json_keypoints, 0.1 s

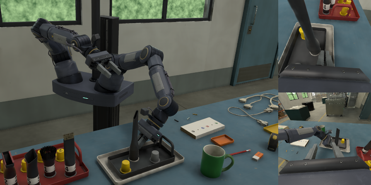R 454 401 281, 22 88 -42, 97 -25 -1, 50. L 576 565 25, 58 -38 -72, -56 -83 -1, 5. Camera 1431 948 647, -85 -37 -37, -42 91 5
{"right": {"points": [427.8, 294.9, 330.8, 420.7, 409.4, 281.3, 488.2, 392.0, 280.3]}, "left": {"points": [507.1, 611.4, 111.5, 569.3, 555.2, 24.8, 583.2, 575.7, 25.0]}}

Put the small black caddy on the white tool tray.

{"right": {"points": [428.0, 294.9, 330.9, 420.8, 409.4, 281.3, 488.3, 392.0, 280.3]}, "left": {"points": [506.6, 611.6, 111.3, 568.3, 554.1, 24.8, 584.0, 577.2, 25.2]}}
